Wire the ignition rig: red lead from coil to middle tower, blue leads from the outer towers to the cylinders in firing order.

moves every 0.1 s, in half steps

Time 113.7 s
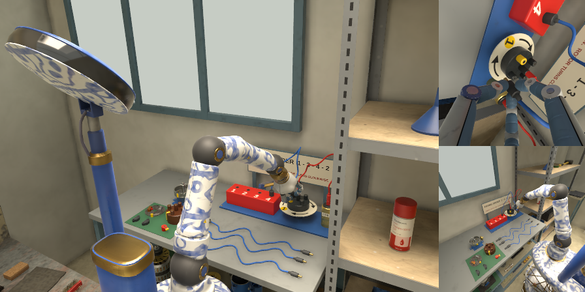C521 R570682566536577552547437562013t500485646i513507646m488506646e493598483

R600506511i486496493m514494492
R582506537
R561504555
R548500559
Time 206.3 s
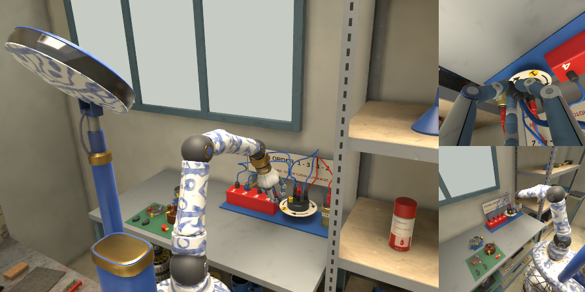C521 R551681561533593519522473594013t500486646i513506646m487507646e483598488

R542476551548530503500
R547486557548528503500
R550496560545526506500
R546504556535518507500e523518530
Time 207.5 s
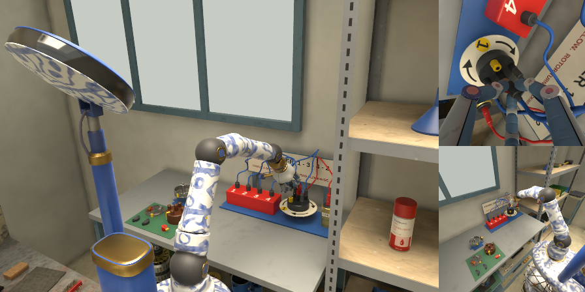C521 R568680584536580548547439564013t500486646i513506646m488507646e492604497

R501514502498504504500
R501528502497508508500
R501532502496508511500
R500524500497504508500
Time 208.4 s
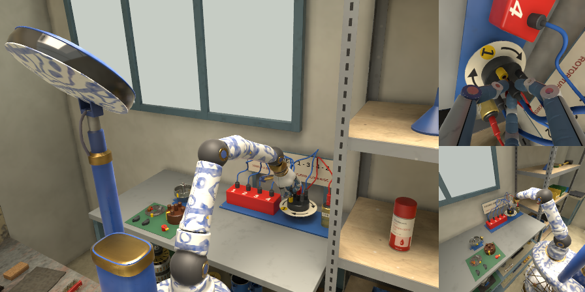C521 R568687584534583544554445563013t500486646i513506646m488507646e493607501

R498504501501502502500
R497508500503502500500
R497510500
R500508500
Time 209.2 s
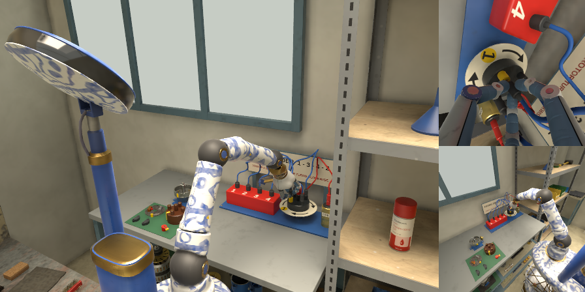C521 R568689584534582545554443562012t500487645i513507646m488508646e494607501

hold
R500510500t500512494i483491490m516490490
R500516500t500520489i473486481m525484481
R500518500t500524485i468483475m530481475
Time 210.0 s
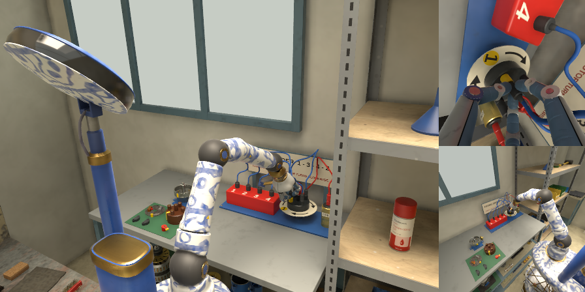C521 R567692583534582546554443562010t500491644i513507646m488509646e494607501

R501528502
R501528502
R501532502
hold
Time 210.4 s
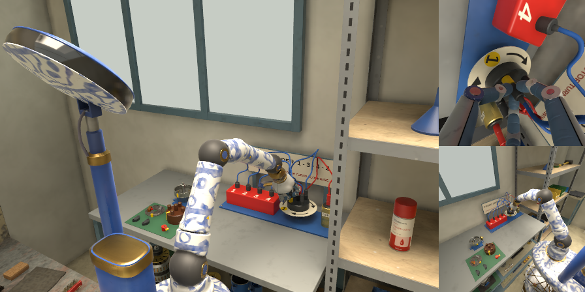C521 R567693583535582546554442561010t500493643i512509645m488511646e494607501

R503530503
hold
hold
R503520503
R501510502
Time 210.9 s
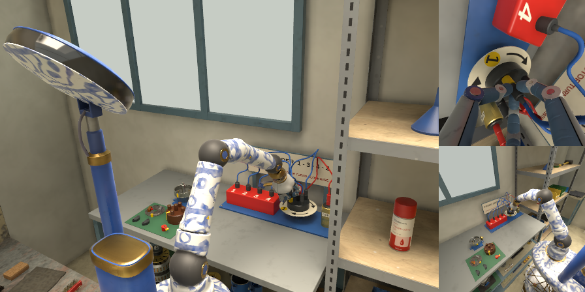C521 R567692583535582546554443561010t500493643i512509645m488511646e494607501

R500502500
R500494500
R499492498
R499492498
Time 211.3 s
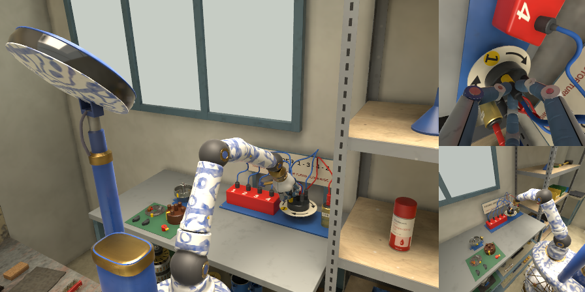C521 R567692583534583545555444562010t500491644i513507645m488509646e494607501

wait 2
R499496498t500518488i471484478m528482478
R499498498t500507495i483491490m516489489
R497496497t500494501i499500499m501498499
R496494495t500490502i505504501m495502501
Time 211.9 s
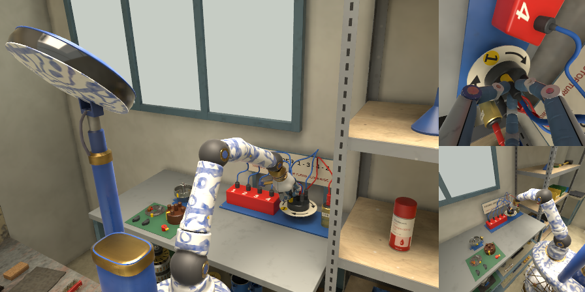C521 R567691583534583545554444562014t500487645i514507646m486508646e494607501

R491482489t500489503i505504501m494503501
R484468482t500493502i504504501
R474456473500496500500t500493501i507505501m493504500
R467452465498490501500t500490500i510506500m490505500
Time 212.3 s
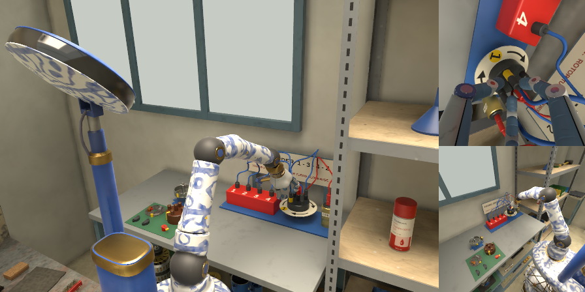C521 R563684579533583546553444563031t500476647i520512647m480512647e491604496

R457450460497480500500t500485500i513507500m487507500
R452452460497470500500t500483500i515508500m485509500
R448460458497464500500t500482500i516509500m484509500
R446468459497462500500
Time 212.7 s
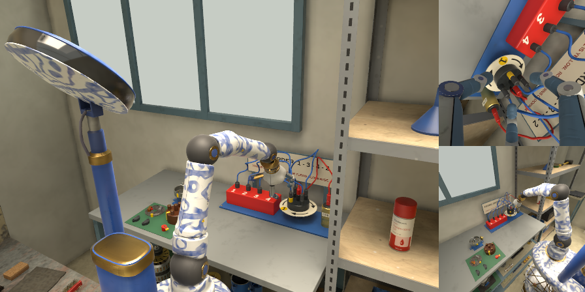C521 R552675570523583551537444574070t500456647i537521647m463521647e487597483

R442474460497462500500
R440480462499464498500
R440486465502468499500
R443490468500472500500
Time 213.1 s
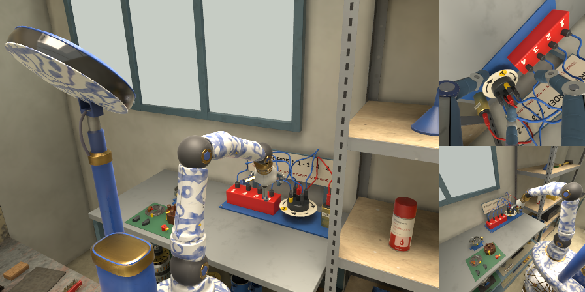C521 R539671562512582555517443581080t500452647i541524647m459524647e482593470

R465494480500484500500
hold
hold
hold
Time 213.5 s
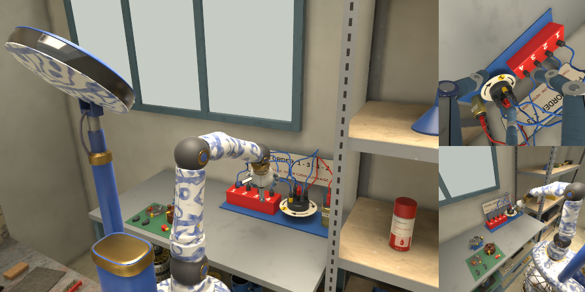C521 R537670561509583556513444581080t500452647i541524647m459524647e481592467

hold
hold
hold
hold
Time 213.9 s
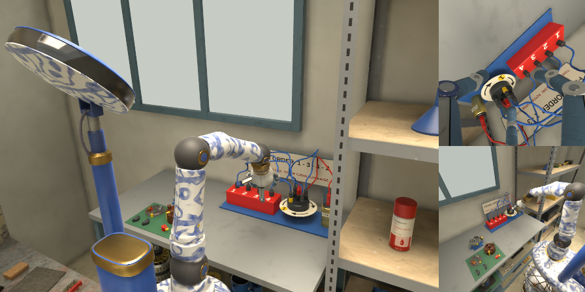C521 R537670561509583556513444581080t500452647i541524647m459524647e481592467

hold
hold
hold
hold
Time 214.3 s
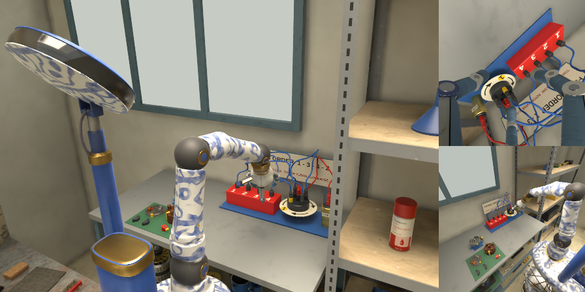C521 R537670561509583556513444581080t500452647i541524647m459524647e481592467

done
